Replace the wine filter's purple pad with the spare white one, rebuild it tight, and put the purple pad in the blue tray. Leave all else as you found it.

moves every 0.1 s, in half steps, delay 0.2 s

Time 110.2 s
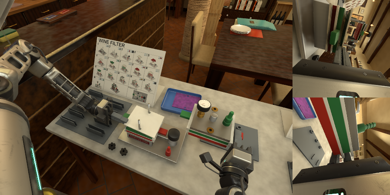C544 R571616329541500591503400499012e524615211 L475639358591512460511401495003e386572381

hold
hold
hold
R484492507 L486498504
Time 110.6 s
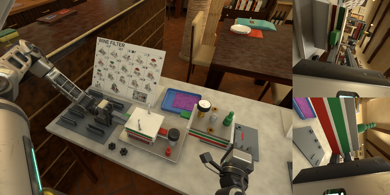C544 R571616329541500591503400499012e524615211 L476640358590512459511401495028e386573381

R461488517 L465494515e470494489
R437486530 L449492522
R425486535 L441492524
R421486535504498504500e491512522 L445492524
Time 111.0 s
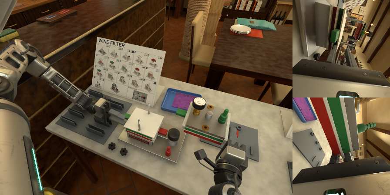C544 R563615333541501591503400499012e522617213 L469639360590512459511401495028e381571380

R421490535e487514524 L451494522
R419492535e475522531 L465494515
R419496535e463526533 L482496507
R419500533e457528536
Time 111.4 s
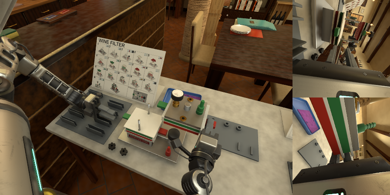C544 R547614341541500591503400499012e519620219 L459637365590512459511401495028e375568377

R419504533e453528536
R419508533e447528536
R421512531e443526534 L500500500
R425516529e441524530
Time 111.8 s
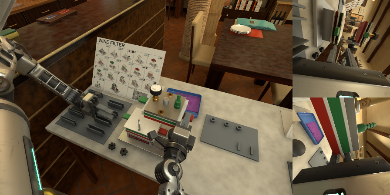C544 R529615348541500591503400499012e510625227 L458637365590512459511401495028e375567377

R431518526e441522526
R449520520e451516520
R470522509e466510507
R490514502e482506501
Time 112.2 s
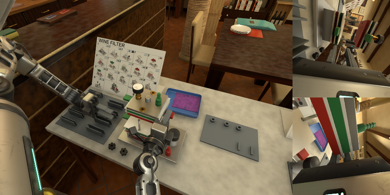C544 R515620354541500591503400499012e498630233 L458637365590512459511401495028e375568377

R498504500e492502500
Re496500500
hold
hold
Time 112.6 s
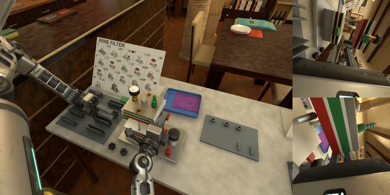C544 R514623355541500591503400499012e496630233 L458637365590512459511401495028e375567377

hold
R498498498
R498500498
R498502498
R500502500
R500502500
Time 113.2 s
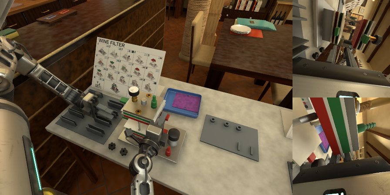C544 R513623355541500591503400499012e496630233 L458637365590512459511401495028e375568377

R500504500
R498506498502500504500
R498504498
R500500500
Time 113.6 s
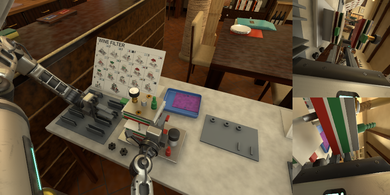C544 R514625355541500591503400499012e495631232 L458637365590512459511401495028e375568377

R500498500
hold
hold
R500506500
R500518500
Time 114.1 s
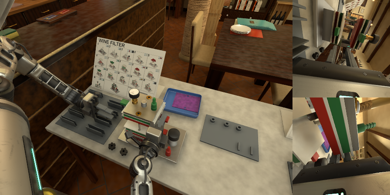C544 R513626355541501591503400499012e495631232 L458637365590512459511401495028e375568377

R500526500
R500522500
R500512498
hold
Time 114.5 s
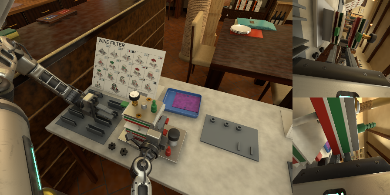C544 R514631355540500591503400499012e492632232 L458637365590512459511401495028e375568377

hold
R498496500
hold
R500498500
R500504500
R500510498
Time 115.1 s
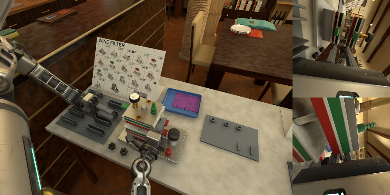C544 R513632355541500591503400499012e491632232 L458637365590512459511401495028e375568377

R498514498
R500516500
R500520500
R500522500
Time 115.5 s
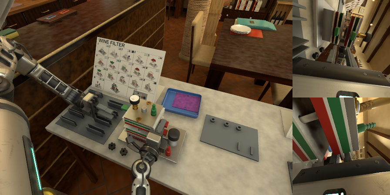C544 R513635355540500591503400499012e490632232 L458637365590512459511401495028e375568377

R500518498502500502500
R500510498502500500500
hold
R500500500500500502500
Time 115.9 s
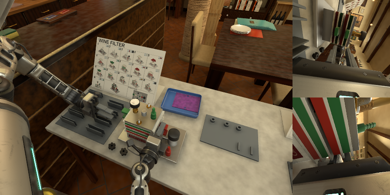C544 R513640355540500591502400500012e490632233 L458637365590512459511401495028e375568377

hold
hold
R500502500500500498510
hold
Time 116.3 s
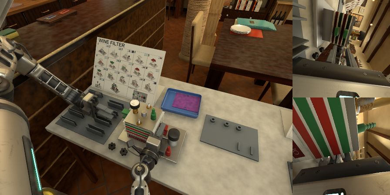C544 R513641355540500591501400500012e490632233 L458637365590512459511401495028e375568377

R498504494498500500500 L502500496500500502514
R493504478 L511502476502496510500
R489502462 L520504453505494520500
R486500454 L532510433507496530500
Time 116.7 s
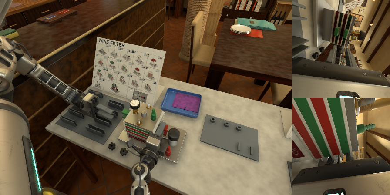C544 R513641354540500592500400500022e489632231 L459637364590514459513401495042e374567377

R486500452 L543522422507502536500
R488502456 L553542420503512540500
R491500462 L557556424504516544500
R495500478 L546552440510508546500
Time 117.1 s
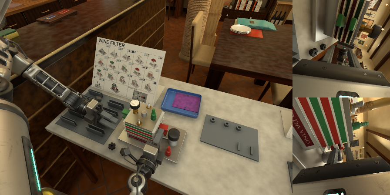C544 R510641344540501592501400500022e488633221 L467641349585536461535407491042e376567378

R498500492 L527540459516496547500
L503526480520484549500e557482522
L488514494522478549500e536492511
L472508503520478549500e518500505
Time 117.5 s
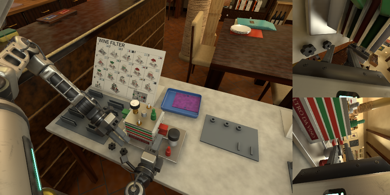C544 R509641340540500592501400500022e487633218 L475651337566565463564425483042e391568384

L462506509516478551500e520502505
L459504515514474552500
L459504517514474552500
L457508518514474550500
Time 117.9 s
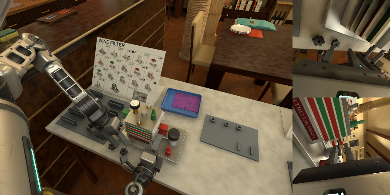C544 R509641340540500591501400500022e487633218 L469653338541589483589456488042e396568385

L459514515514472548500
L468522513511476538500
L478526509507484528500
L486518504503492516500
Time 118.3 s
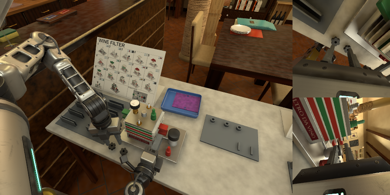C544 R509641340540500591501400500022e487633218 L460655342509600497599491505042e408569386

hold
hold
L502500500
hold
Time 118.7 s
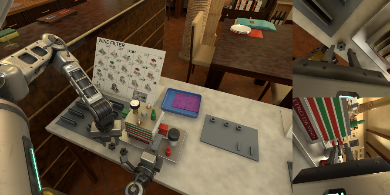C544 R509641340540500591501400500022e487633218 L457658342499600500599501510042e411570386

hold
hold
R502502500
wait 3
L498516500500498500500
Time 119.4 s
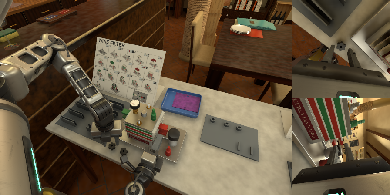C544 R509641340540500592501400500022e487633218 L458658342500600500599500510042e411570386

L498532500
L498536500e502530494
L500530502e498524496
L500518500
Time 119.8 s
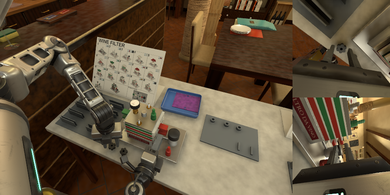C544 R509641340540500591501400500022e487633218 L457663342500600500599501511042e411573386

L500506500502500498500
hold
hold
hold
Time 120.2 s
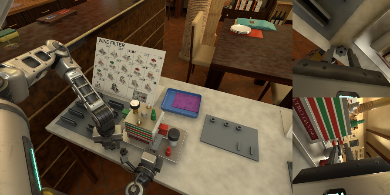C544 R509641340540500591501400500022e487633218 L457665343500600500599500511042e411575385

L500500500500500500460
L500500500500500500460
L500500500500500500470
hold
hold
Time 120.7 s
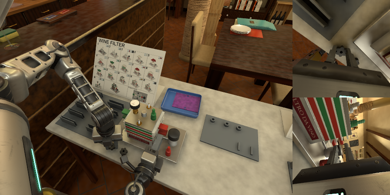C544 R509641340540500591501400500022e487633218 L457665343500600500599500511029e411575385

hold
L500476500
L502452500
L510442500498494500500
L520438501498488500500
L536424503498482500500e510464506
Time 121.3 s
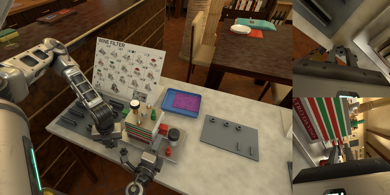C544 R509641340540500592501400500022e487633218 L458659343501600500599499512029e409571386

L548412504498476500500
L556408510498472498500
L563408516498470498500
L567412524500468498500
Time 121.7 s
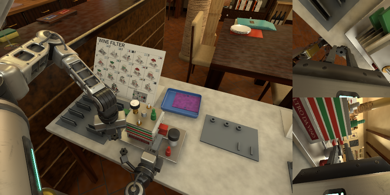C544 R509641340540500591501400500022e487633218 L466641343501600499596499527029e412564387

L571420529500466498500
L575434537500464498500e538468497
L576448545500462498500e540472495
L566466554500464500500e532480495
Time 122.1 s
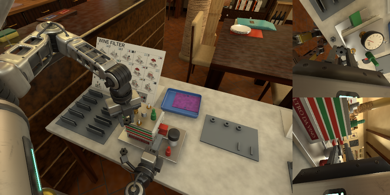C544 R509641340540500591501400500022e487633218 L481623349503600498587498550029e419557386

L554484560500466500500
L540500567500468502500
L528516567502470504500
L516528555502476504500
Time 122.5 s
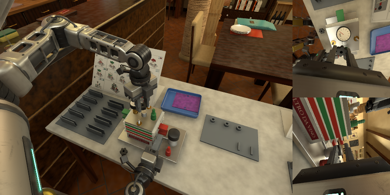C544 R509641340540500591501400500022e487633218 L495617361503600499570499571029e426554385

L507532540502484504500
L501520522502492502500
hold
hold
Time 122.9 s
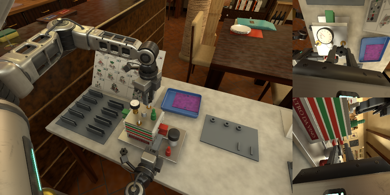C544 R509641340540500591501400500022e487633218 L498622372500600500558500582029e428557385

L500500500
hold
hold
L502506498
L502512498
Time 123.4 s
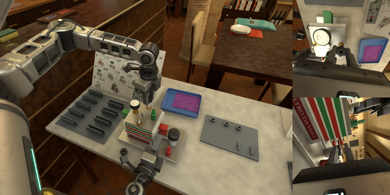C544 R509641340540500591501400500022e487633218 L498622372500600500558500582029e428557385

L502512500
L500510500
L500510500
L500512500
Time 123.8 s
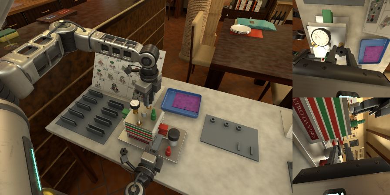C544 R509641340540500591501400500022e487633218 L498625372500600500558500582029e428558385

L500510500498500500500
hold
hold
L500508500
